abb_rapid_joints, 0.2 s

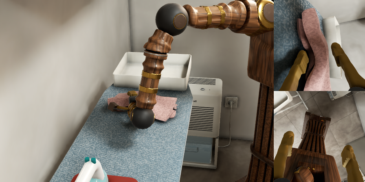R joints 130 11 83 94 129 89 -100, 365 17 1194, 0 0 -100, 0 -100 0, 100. L joints 151 74 -67 85 72 -86 -74, 241 608 908, 88 -37 -30, 28 -12 95, 50. Torso joints 422. Camera -731 1180 1566, 75 -46 -48, -54 -84 -4
T_ROB_R: MoveAbsJ [130.4,11.2,82.8,94.4,128.6,89.0,-99.8], vmax, fine, tool0;
T_ROB_R: g_MoveTo 100.0;
T_ROB_L: MoveAbsJ [150.7,73.8,-67.3,84.8,71.6,-86.1,-73.8], vmax, fine, tool0;
T_ROB_L: g_MoveTo 50.4;
Set_torso [422.1];

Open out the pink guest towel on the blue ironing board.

T_ROB_L: MoveAbsJ [150.7,74.1,-66.6,84.3,71.3,-85.5,-73.3], vmax, fine, tool0;
T_ROB_L: g_MoveTo 50.8;
